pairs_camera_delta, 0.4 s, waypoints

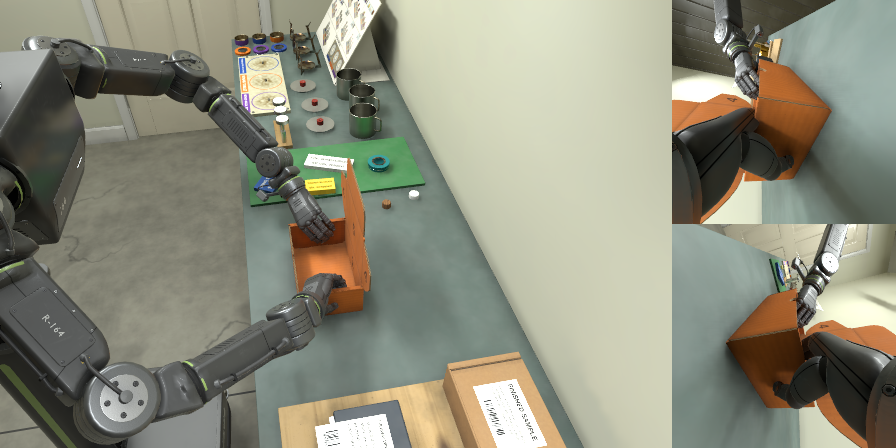R -6 156 1067, 54 37 76, -16 -84 52, 15, tips 11 29 102, 18 56 105, 3 56 105, -11 56 103, -24 54 92. L -33 28 1219, 58 62 53, -15 -55 82, 4, tips 10 -33 102, 19 -48 104, 3 -50 104, -11 -52 102, -24 -54 92. Base. Camera 889, -2 -72 -69

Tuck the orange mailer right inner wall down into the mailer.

R: position x=+2 y=+1 z=+7 rotation rx=-10.2 ry=-5.1 rz=+4.4 grip=+3 thumb thumb_x=+0 thumb_y=-1 thumb_z=+0 index index_x=+0 index_y=+1 index_z=+0 middle middle_x=+0 middle_y=+1 middle_z=+0 ring ring_x=+0 ring_y=+3 ring_z=+0 little little_x=+0 little_y=+1 little_z=+0 | L: position x=+1 y=+8 z=+7 rotation rx=+0.5 ry=+0.7 rz=-0.7 grip=-4 thumb thumb_x=+5 thumb_y=-22 thumb_z=-10 index index_x=-2 index_y=+11 index_z=-5 middle middle_x=+0 middle_y=+7 middle_z=-3 ring ring_x=+0 ring_y=+2 ring_z=-1 little little_x=+1 little_y=+4 little_z=-1 | base forward=+0 left=+0 turn_left=+0.0
